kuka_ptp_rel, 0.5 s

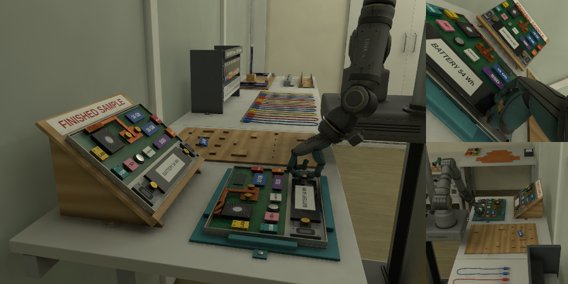R joints -86 42 -7 118 -69 34 144, 227 349 784, 0 0 -100, 100 0 0, 3, tips 13 28 90, 16 49 92, 6 38 58. Torso joints 558. Base. Camera 254 1166 1124, 22 -93 -30, -97 -23 -1

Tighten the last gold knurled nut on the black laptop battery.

PTP_REL {A1 0.03, A2 0.07, A3 0.03, A4 -0.10, A5 0.05, A6 0.02, A7 -0.07}
GRIP(9.7)
SET_thumb({thumb_x -3.5, thumb_y -11.5, thumb_z 3.8})
SET_index({index_x -0.3, index_y 12.8, index_z 3.8})
